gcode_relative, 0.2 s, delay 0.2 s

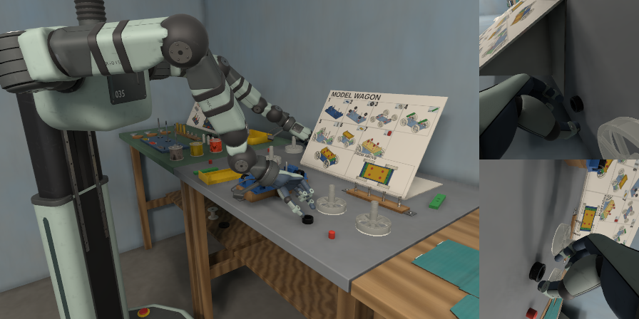R 563 42 30, 65 -28 -71, 40 91 0, 24, tips 12 14 105, 13 64 105, 5 37 62, -9 34 55. L 515 634 37, 43 54 -72, -78 63 1, 24, tips 12 -14 105, 12 -64 106, 5 -37 62, -8 -34 56. Base. Camera 638 -686 374, -30 91 -28, 95 30 -4

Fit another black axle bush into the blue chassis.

T1 G91 G1 X0.0 Y0.0 Z0.0 A0.0 B0.0 C0.0 S24.0
T2 G91 G1 X1.4 Y0.2 Z-0.8 A0.0 B0.0 C0.0 S24.6
